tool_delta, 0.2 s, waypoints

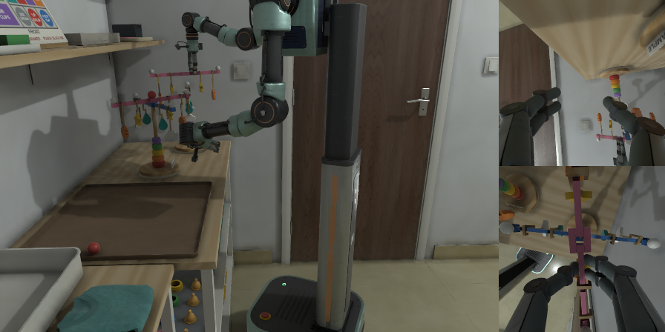R -273 177 1932, -2 100 0, -30 0 95, 2, tips 0 -10 145, 12 9 146, -12 9 146. L -184 434 1517, 14 43 89, -96 -17 23, 62, tips 0 40 146, 12 -39 146, -12 -39 147. Base. Camera 1390, -1 33 94, 100 2 0

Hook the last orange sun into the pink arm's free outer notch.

R498498517500500511498t500523488i500481490m500479489 L500500500500500500501t500500500i500500500m500499500 B500500500
